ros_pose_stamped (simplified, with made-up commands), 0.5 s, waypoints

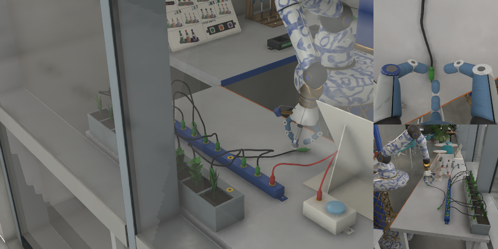R 402 168 29, 9 -16 -98, -87 -50 0, 35, tips 0 -26 133, 22 13 132, -22 13 133. Base. Camera 1644 1354 1013, -50 -73 -47, -81 59 -5
pose: {position: {x: 0.4020, y: 0.1682, z: 0.0289}, orientation: {x: 0.863, y: -0.497, z: 0.078, w: 0.047}}
gripper: {position: 0.0353}
thumb: {thumb_x: 0.0000, thumb_y: -0.0255, thumb_z: 0.1327}
index: {index_x: 0.0221, index_y: 0.0131, index_z: 0.1324}
middle: {middle_x: -0.0224, middle_y: 0.0127, middle_z: 0.1327}
base: {forward: 0.0000, left: 0.0000, turn_left: 0.000}

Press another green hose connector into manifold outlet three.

pose: {position: {x: 0.4036, y: 0.1682, z: 0.0201}, orientation: {x: 0.932, y: -0.351, z: 0.083, w: 0.030}}
gripper: {position: 0.0288}
thumb: {thumb_x: 0.0000, thumb_y: -0.0231, thumb_z: 0.1315}
index: {index_x: 0.0182, index_y: 0.0103, index_z: 0.1312}
middle: {middle_x: -0.0184, middle_y: 0.0105, middle_z: 0.1315}
base: {forward: 0.0001, left: 0.0001, turn_left: 0.000}
